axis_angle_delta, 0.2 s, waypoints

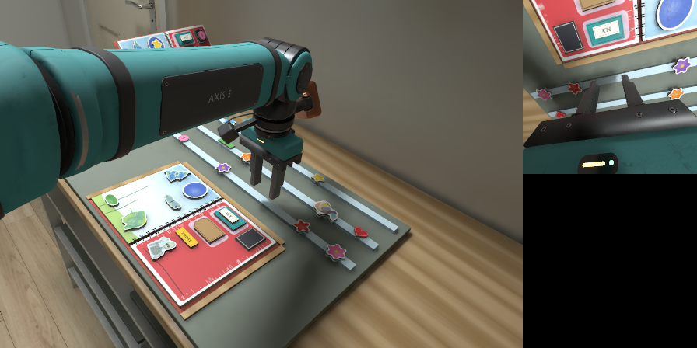R 772 125 80, 0 1 -100, 8 100 1, 41. Camera 345 -199 492, 64 50 -59, 66 -74 9

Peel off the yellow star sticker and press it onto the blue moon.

position: 6.2 -0.9 -0.1; rotation: -0.15 -0.98 0.16 0.2
